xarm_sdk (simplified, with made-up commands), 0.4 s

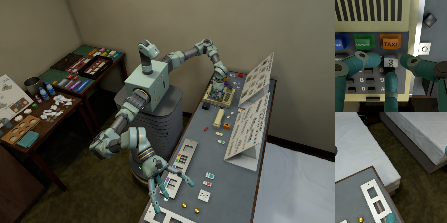R 485 -683 437, 76 -43 -49, -64 -63 -44, 142, tips 0 -82 147, 71 41 147, -71 41 147. L 422 304 57, 0 1 -100, 49 -87 -1, 24, tips 0 22 147, 22 -12 146, -12 -7 143. Base. Camera 640 -960 1182, -32 62 -71, 91 41 -6
right.set_servo_cartesian([485.0, -683.0, 436.8, -138.0, -49.0, -79.8])
right.set_gripper_position(850)
right.move_thumb(0.0, -81.9, 146.7)
right.move_index(70.7, 40.8, 146.7)
right.move_middle(-70.8, 40.8, 146.7)
left.set_servo_cartesian([422.2, 304.2, 57.3, -179.6, -0.1, 29.2])
left.set_gripper_position(146)
left.move_thumb(0.0, 21.8, 146.7)
left.move_index(21.6, -12.2, 146.4)
left.move_middle(-12.1, -7.1, 143.0)
base.move(0.0, 0.0, 0.0)

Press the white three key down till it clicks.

right.set_servo_cartesian([484.6, -683.2, 436.8, -138.0, -49.1, -79.8])
right.move_thumb(0.0, -81.8, 146.7)
right.move_middle(-70.7, 40.8, 146.8)
left.set_servo_cartesian([421.2, 304.4, 62.0, -179.6, 0.0, 29.2])
left.set_gripper_position(165)
left.move_thumb(0.0, 21.0, 146.8)
left.move_index(19.6, -11.2, 146.4)
left.move_middle(-18.6, -10.9, 146.8)
base.move(0.0, -0.1, 0.0)
